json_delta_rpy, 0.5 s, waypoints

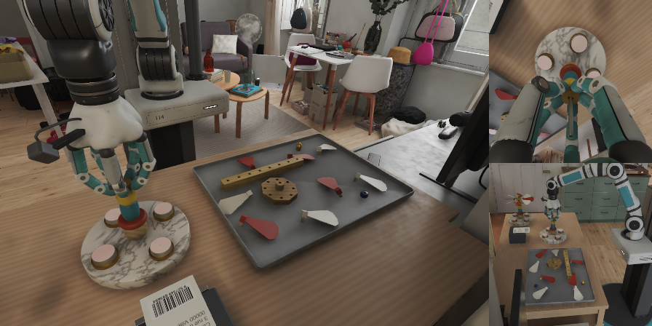R 562 -234 153, -1 0 -100, -97 23 1, 22, tips 0 -19 146, 17 -8 146, 13 14 146, -8 18 146, -18 -4 146. Base. Camera 959 -258 431, -68 47 -56, 55 83 3

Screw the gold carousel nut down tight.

{"arm": {"position": {"x": 0.5, "y": 0.4, "z": 0.7}, "rotation": {"roll": 0.0, "pitch": 0.0, "yaw": -0.2}, "grip": 0.20, "thumb": {"thumb_x": 0.0, "thumb_y": -4.5, "thumb_z": -0.9}, "index": {"index_x": 5.8, "index_y": -2.2, "index_z": -0.7}, "middle": {"middle_x": 3.0, "middle_y": 4.4, "middle_z": -0.2}, "ring": {"ring_x": -3.3, "ring_y": 3.9, "ring_z": -0.8}, "little": {"little_x": -4.4, "little_y": -0.5, "little_z": -0.7}}}
